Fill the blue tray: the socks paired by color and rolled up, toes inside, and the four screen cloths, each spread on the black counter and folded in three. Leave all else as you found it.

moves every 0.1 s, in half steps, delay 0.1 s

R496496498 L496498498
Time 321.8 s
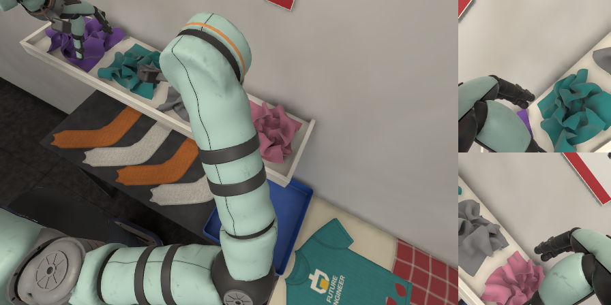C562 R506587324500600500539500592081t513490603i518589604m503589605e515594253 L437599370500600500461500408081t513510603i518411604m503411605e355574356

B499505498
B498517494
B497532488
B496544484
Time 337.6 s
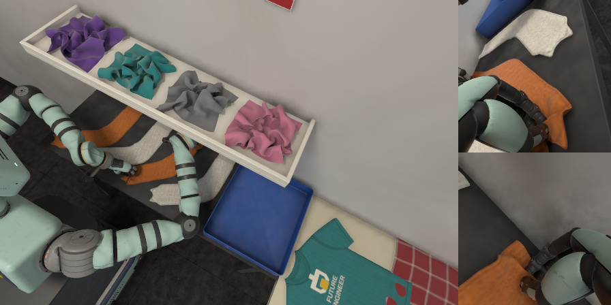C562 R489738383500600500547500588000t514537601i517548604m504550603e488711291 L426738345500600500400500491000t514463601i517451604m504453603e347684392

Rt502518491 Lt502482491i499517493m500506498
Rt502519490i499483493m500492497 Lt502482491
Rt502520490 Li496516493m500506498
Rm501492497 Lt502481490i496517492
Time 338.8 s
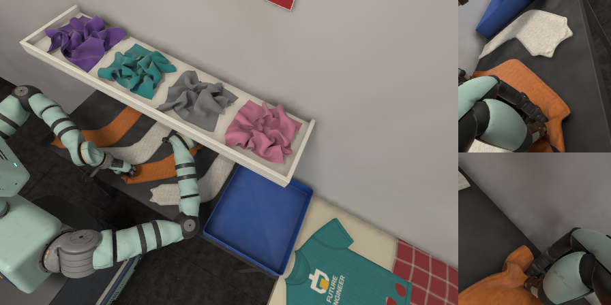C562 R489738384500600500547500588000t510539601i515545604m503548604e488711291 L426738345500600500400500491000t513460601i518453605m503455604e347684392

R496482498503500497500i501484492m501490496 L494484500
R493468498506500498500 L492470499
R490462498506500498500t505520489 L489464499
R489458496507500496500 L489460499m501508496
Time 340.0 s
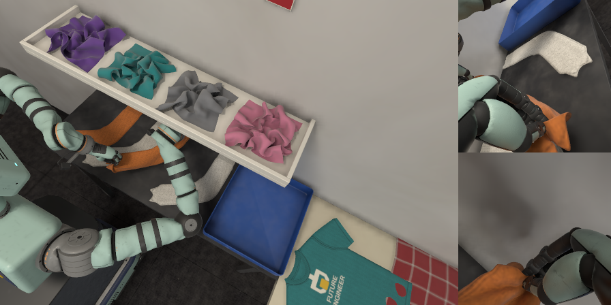C562 R481709384510597520546478586000t511539602i518544604m504547605e490701291 L418709346500600500400500491000t512459600i518453605m504455604e336663391

R486466499506500495500 L488466502
hold
hold
hold
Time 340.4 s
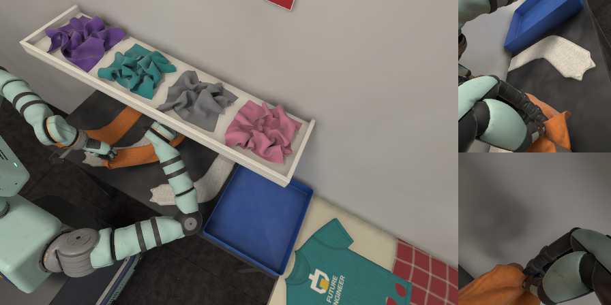C562 R480705384512597522545474585000t511539602i517544604m504547605e490700292 L417705347500600500400500491000t512459600i518453605m504455604e335660391

hold
hold
hold
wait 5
R468496509 L471498509
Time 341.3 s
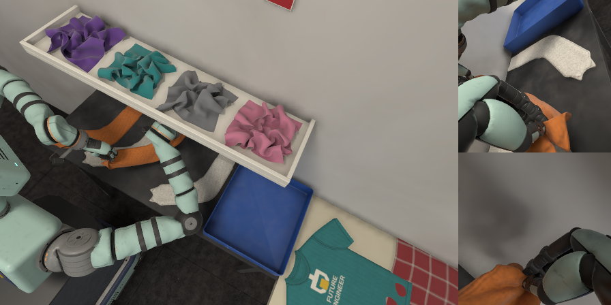C562 R480705384512597522545474585000t511539602i517544604m504547605e490700292 L417705347500600500400500491000t512459600i518453605m504455604e335660391

R439496517 L443498519
R426496521500500500500 L431498524
R426498521498498501500 L433498525
R427498519 L436500523
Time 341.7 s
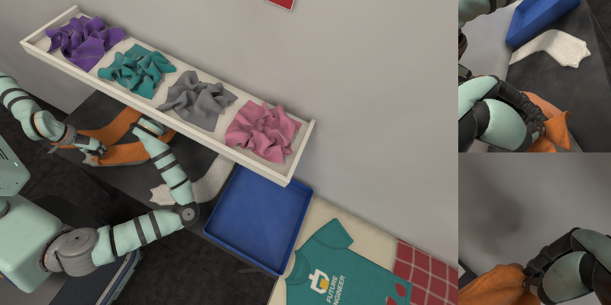C562 R467705388512597522545475586000t511539602i517544604m504547605e487699299 L405705351500600500400500491000t512459600i518453605m504455604e324661393

R429498518 L437500522
R429498518498500501500 L436498523
R429498518 L436498523
R430498519 L436500523
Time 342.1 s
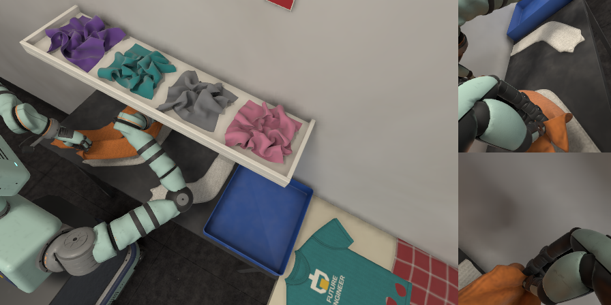C562 R450705393511597521545476586000t511539602i517544604m504547605e480698312 L390705357500600500400500491000t512459600i518453605m504455604e303663393

R430498519 L436498523
R430498519498500501500 L436498523
R429498518 L438498523
R438498516 L446500519e434532480
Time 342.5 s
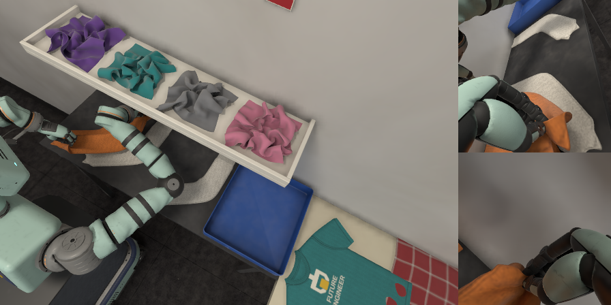C562 R437706397511597520545477586000t511539602i517544604m504547605e474696320 L377706362500600500400500491000t512459600i518453605m504455604e288665390

R446496514e481502521 L452500517e455572496
R458498512e468502527 L462498514e473582505
R477498504 L480498507e488548505
R495496497 L494498500500500500500e501516502
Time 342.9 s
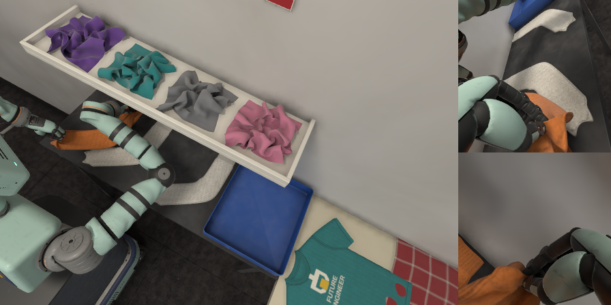C562 R425706401511597520545477586000t511539602i517544604m504547605e465695328 L367706366500600500400500491000t512459600i518453605m504455605e276678387

Le505508503
hold
hold
Lt504481490
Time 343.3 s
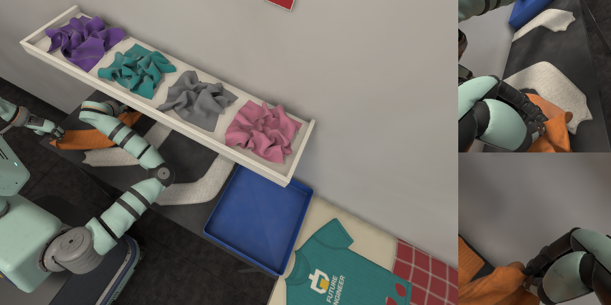C562 R426706401511597520545477586000t511539602i517544604m504547605e465695328 L367706366500600500400500491000t512459600i518453605m504455605e276678387

hold
R502498496 L502496496e511512507
L503496495e511516509
Li499520490
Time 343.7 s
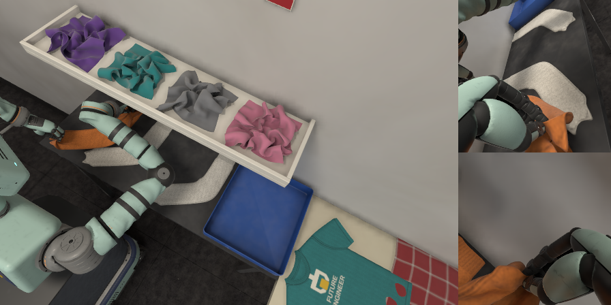C562 R426706401511597520545477586000t511539602i517544604m504547605e465695328 L368706365500600500400500491000t512459601i518453605m504454605e277680388

hold
R499496496 Lt505481489m500510495
hold
Li499520490
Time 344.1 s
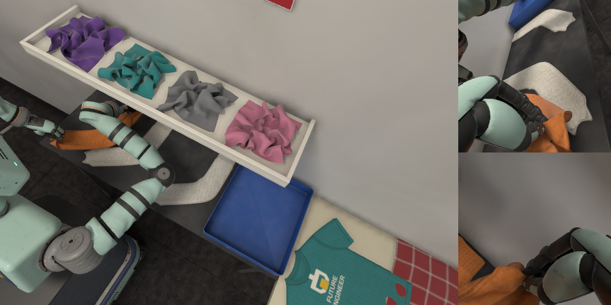C562 R426706400511597520545477586000t511539602i517544604m504547605e465695328 L368706365500600500400500491000t511459601i517453605m504454605e277680388

hold
Li499520490
Lt505480489
hold
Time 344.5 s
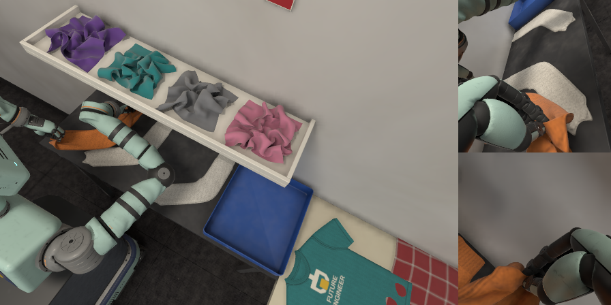C562 R426706400511597520545477586000t511539602i517544604m504547605e465695328 L368706365500600500400500491000t511459601i518454605m504454605e277680388

hold
hold
hold
hold
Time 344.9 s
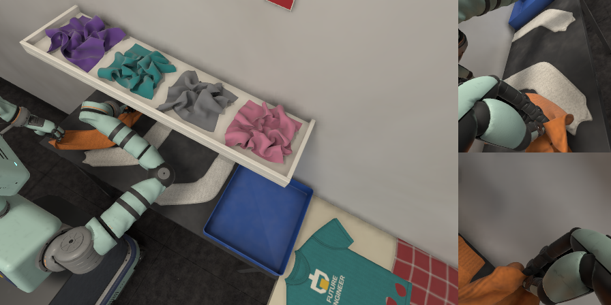C562 R426706400511597520545477586000t511539602i517544604m504547605e465695328 L368706365500600500400500491000t511459601i518455605m504454605e277680388

hold
hold
hold
hold
hold
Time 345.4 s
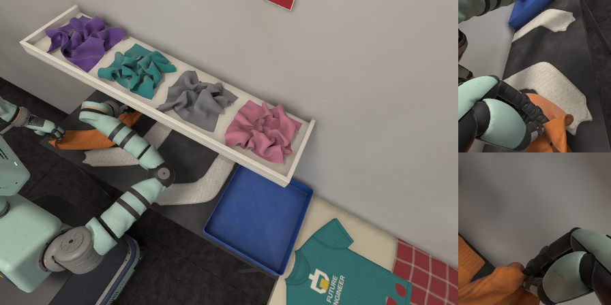C562 R426706400511597520545477586000t511539602i517544604m504547605e465695328 L368706365500600500400500491000t510458601i518455605m504453606e277680388

hold
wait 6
R495514507497500503500 L495516507e508554509
R489534517493500504500 L489534517e506596510
R487542524491500505500 L484542524e493590498
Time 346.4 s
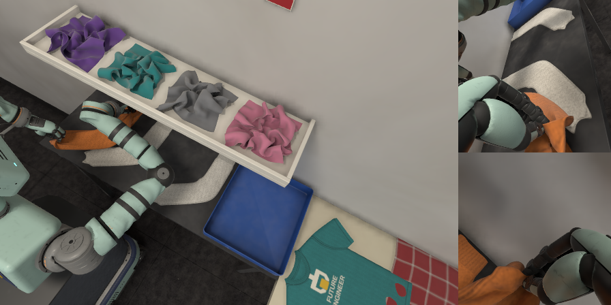C562 R424710402509598517545480587000t511539602i517544604m504547605e463697329 L367710367501600500400501491000t510458601i518455605m504453606e278690389

R487538524493500504500 L484540524e483562489
R484530521493500504500 L484534521e477542482
R484528521494500505500 L484530521
R484526524494500505500 L484526524
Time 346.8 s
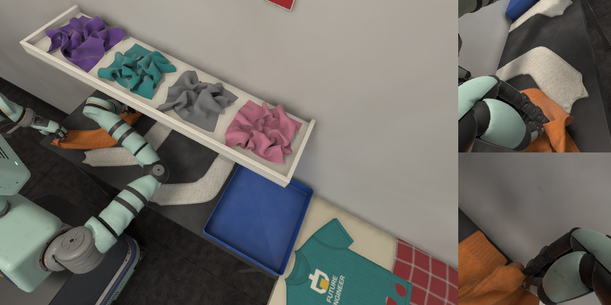C562 R421718408506599511546488588000t511539602i517544604m504547605e458700332 L363718373501600500400501491000t510458601i518455605m504453606e272700385

R485528526493500504500 L485528526
R487528522495500504500 L487530522
R489528517495500504500 L489530517
R490530516495500504500 L489528517
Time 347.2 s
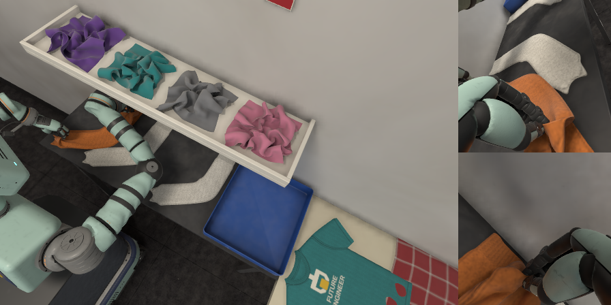C562 R418725414503600505546494588000t511539602i517544604m504547605e453702335 L360726378501600500400501491000t510458601i518455605m504453606e268706381

R492528515495500504500 L489526515e493532485
R494516508 L494516508
hold
hold
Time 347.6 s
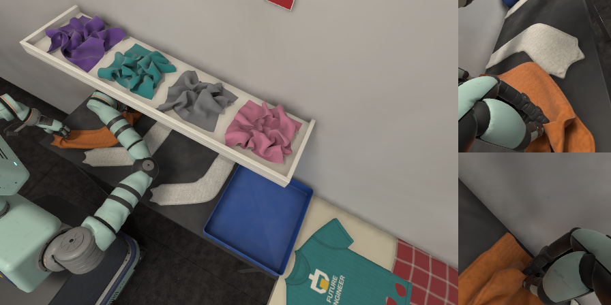C562 R416730416501600503546497588000t511539602i517544604m504547605e450704336 L358730381501600500400501491000t510458601i518455605m504453606e266710379

hold
hold
R492516509496500501500 L492516509
R487532522494500502500 L485534520
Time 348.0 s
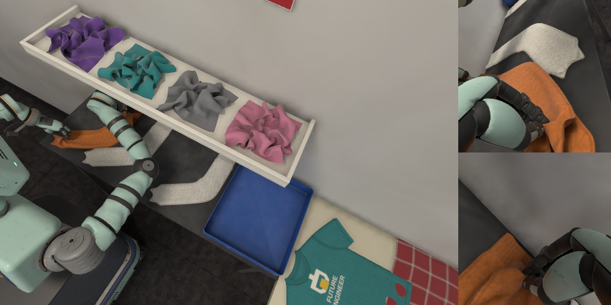C562 R416731417501600502546498589000t511539602i517544604m504547605e448704337 L358731382500600500400500491000t510458601i518455605m504453606e265711377

R491532518497500503500 L486532514
R501522507 L491522502
R506510500t504515493i499488495m500493497 L496512495t505488494i499513494m500508496
R504502499t502501500i500498499m500498499 L496502495t503501500i499504498m500503498
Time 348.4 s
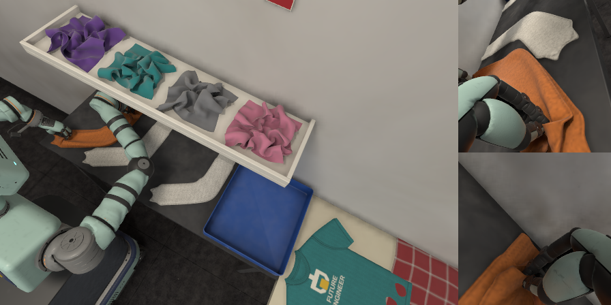C562 R415737420500600500546500589000t511539602i517544604m504547605e446706338 L355737384501600500400501491000t510458601i518455605m504453606e263715374

R503498500t502487502i500509500m500507500 Lt502516503i499492500m500493499
R501498502t502490503i501505501m500502500 L496498498t502512504i498496501m500499499
R501498502t502484502i500510500m500508500 L496498498t503519504i498490501m500493499
R503496500t501489502i500505501m500503501 L495496497t501509502i499494501m500496500
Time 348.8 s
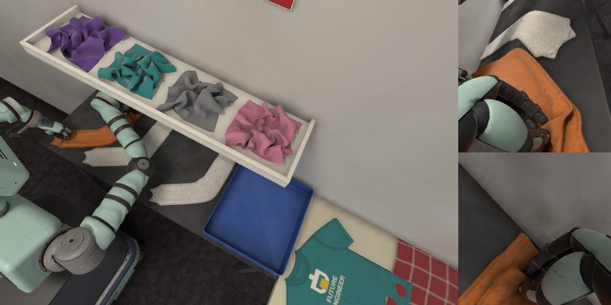C562 R415737421500600500546500589006t512531604i518550605m503550605e445706338 L355737384501600500400500491006t512469604i518451605m503450605e262715373

R503498500t501484500i500510500m500510500 L495496497t500510500i499488500m500489500
R503498500t501490500i500505500m500505500 L496498495t500501500i500494500m500498501
R503498500t501487500i500510500m500511500 L497498497t500504499i500490499m500495500
R503498500t500484499i500515499m500515499 L496498498t500508499i500487498m500492500
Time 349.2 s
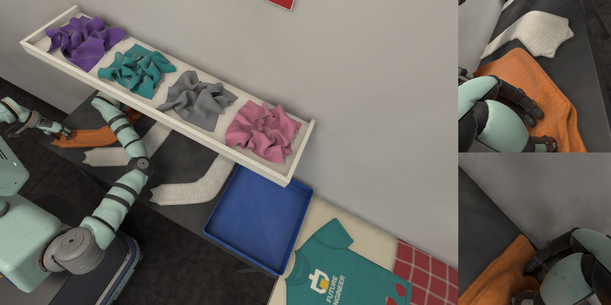C562 R416737422500600500547500589027t513518604i518558605m503558605e445705338 L353737383501600500400500491022t513478605i517442605m503443605e261715373

Rt500484499i500516499m500511500 Lt500511500i500484498m500487500
Rt500487498i500513498m500504500 Li500486498m500487499
R500496497t499495499i500502500 L500496497i500497501m500490500
Rt500513501i500490501m500496500 Li501504502
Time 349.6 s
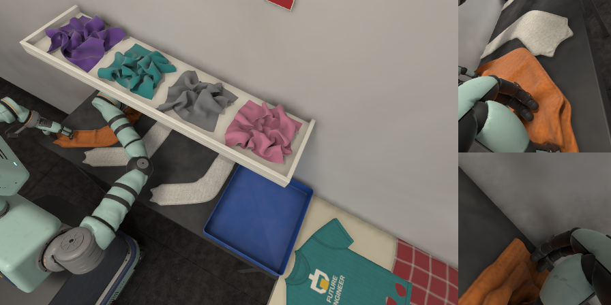C562 R416737422500600500546500589056t514503603i518574604m503569605e445705338 L353737384500600500400500491046t513487605i517426603m503431605e261714372

Rt499502501i500495501m500499500 Li501507502
Rt499505501i500496501
Rt500502500 Li500503500m501501500
Rt500509500i500493500m500497500 Lt500499500i500501500m501498500
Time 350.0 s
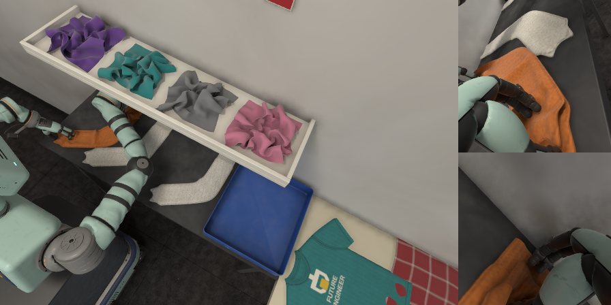C562 R416737422500600500546500589046t513509604i518567605m503567605e445705338 L353737384500600500400500491046t513489605i518432605m503428605e261714372

Rt500501500i500499500m500501500 Lt500494499i500504500m500501500
Rt500505500i500497500m500498500 Lt501488498i500507499m500503500
Rt500511499i500493499m500495500 Lt501486498i500509499m500505500
Rt501512499 Lt500491499m500505500
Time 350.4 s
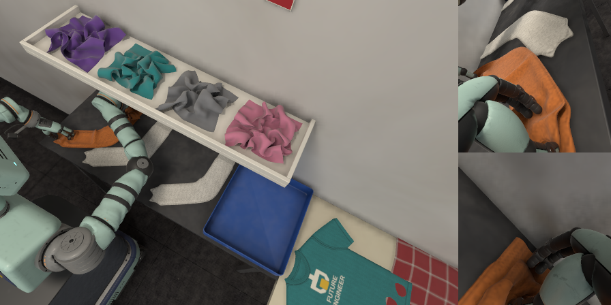C562 R416737422500600500546500589037t513515604i518563605m503565605e445705338 L353737384500600500400500491033t513479603i518438605m504430605e261714372

Rt500508499i500494499 Lt500496500m500505500
Rm500497500 L500496497t499501501i500500501
R502482496t500499500m500497500 L502486496t500502501i500500501
R502466493t500498501i500500501m500498500 L502472496m500502500
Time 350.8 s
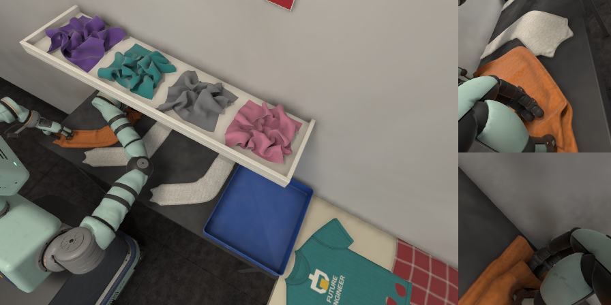C562 R416737422500600500546500589024t513522603i518557604m503560605e445705338 L353737384500600500400500491026t513476604i518440605m504435605e261714372

R501458492 L500464494t500507500i500498500m500503500e507482512
R499456490t499493501i500507501m500505500 L500462494t500507500
R506460466502496499500t500491500i500510500m500509500 L500466497t500511500i500492500m500496500
R514466436503492497500i500509500 L496470498t500504500i500498500m500499500
